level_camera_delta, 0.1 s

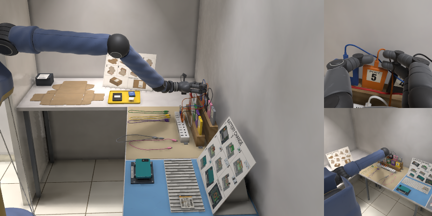R 294 760 2004, 98 4 17, 17 -10 -98, 20, tips 0 -22 159, 15 21 160, -15 20 160. Base. Camera 1012, 1 42 91, 100 -3 0

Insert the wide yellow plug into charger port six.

R486501498500500500501t500500500i500500500m500501500
